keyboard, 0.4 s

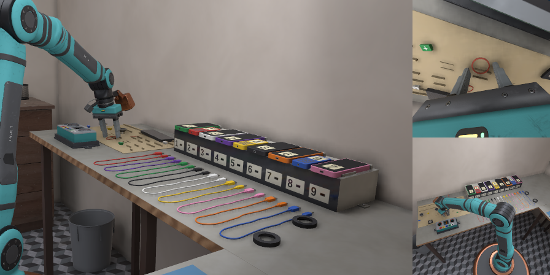R -363 340 1646, 16 98 14, -92 9 38, 51. Camera 360, 1 20 98, 100 -5 0

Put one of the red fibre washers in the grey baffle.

> f2 x16
